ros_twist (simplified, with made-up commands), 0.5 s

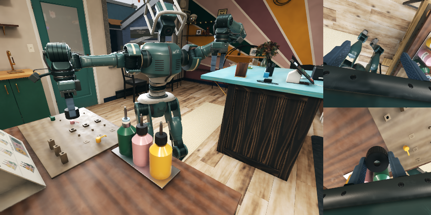R 397 -544 1064, 1 0 -100, -99 -17 -1, 46. L 401 142 1195, 0 0 -100, 47 -88 0, 110. Base. Camera 1031 -466 1307, -84 39 -38, 42 91 2

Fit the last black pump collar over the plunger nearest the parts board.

right_twist: {linear: {x: -0.016, y: 0.222, z: 0.044}, angular: {x: 0.02, y: -0.02, z: 1.39}}
right_gripper: {position: 0.036}
left_twist: {linear: {x: 0.000, y: 0.000, z: 0.000}, angular: {x: 0.00, y: 0.00, z: 0.00}}
left_gripper: {position: 0.110}
cmd_vel: {linear: {x: 0.000, y: 0.000}, angular: {z: 0.000}}
